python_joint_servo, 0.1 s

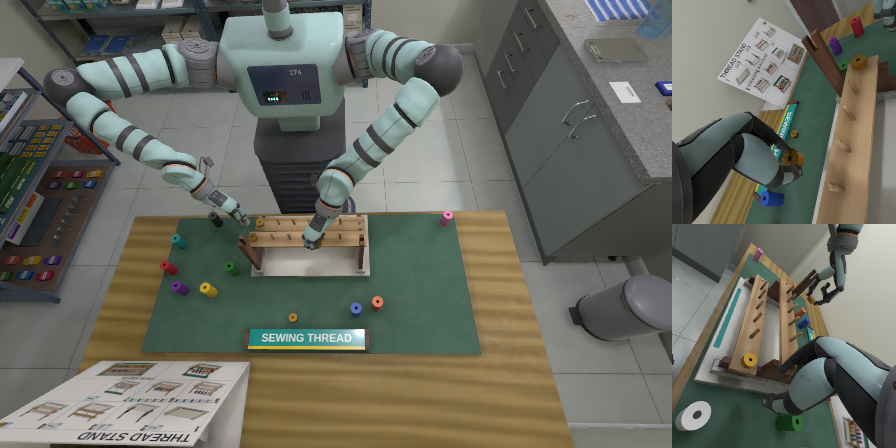R joints 95 76 -109 127 84 -27 21, 389 -159 154, 0 0 -100, 49 87 0, 20, tips 13 17 105, 13 62 105, 5 36 62. L joints 114 51 -122 110 69 -28 76, 490 84 184, 1 0 -100, -81 59 0, 10, tips 12 -23 104, 13 -54 104, 5 -38 53. Torso joints 329. Base. Camera 830 178 913, -48 -5 -88, -1 100 -5
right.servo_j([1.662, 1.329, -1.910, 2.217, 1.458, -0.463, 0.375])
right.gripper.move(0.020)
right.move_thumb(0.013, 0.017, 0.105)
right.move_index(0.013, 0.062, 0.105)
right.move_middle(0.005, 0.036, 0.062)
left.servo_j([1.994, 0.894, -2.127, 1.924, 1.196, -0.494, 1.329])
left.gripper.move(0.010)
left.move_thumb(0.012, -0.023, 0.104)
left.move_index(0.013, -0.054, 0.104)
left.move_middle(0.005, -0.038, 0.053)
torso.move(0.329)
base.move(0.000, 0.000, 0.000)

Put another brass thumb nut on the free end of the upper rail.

right.servo_j([1.659, 1.325, -1.910, 2.213, 1.453, -0.462, 0.377])
right.gripper.move(0.021)
left.servo_j([2.075, 0.984, -2.228, 1.968, 1.532, -0.295, 0.718])
left.gripper.move(0.000)
left.move_thumb(0.014, -0.040, 0.099)
left.move_index(0.015, -0.039, 0.099)
torso.move(0.330)
